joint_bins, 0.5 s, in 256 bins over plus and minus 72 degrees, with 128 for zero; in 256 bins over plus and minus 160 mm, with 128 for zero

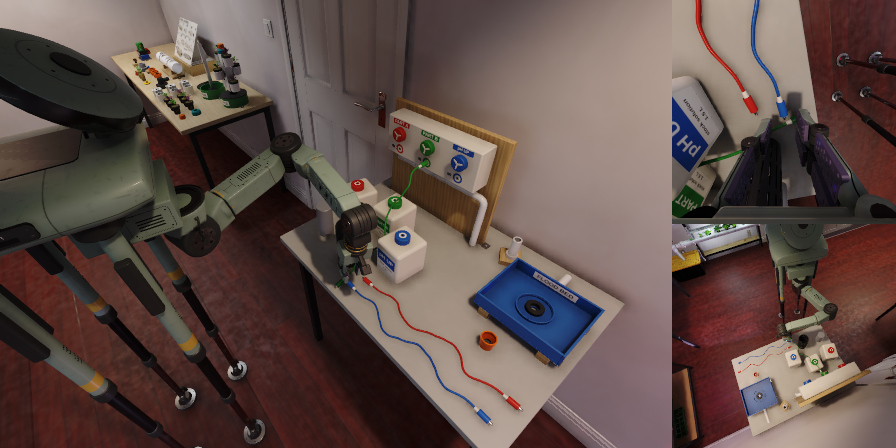R joints -25 101 90 114 78 97 7, 597 -192 81, -3 19 -98, -99 9 4, 31. Torso joints 614. Base. Camera 316 -769 864, 29 68 -67, 89 -45 -7

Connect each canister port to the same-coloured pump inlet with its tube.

131 126 134 126 131 125 108 108 128 128 128 128
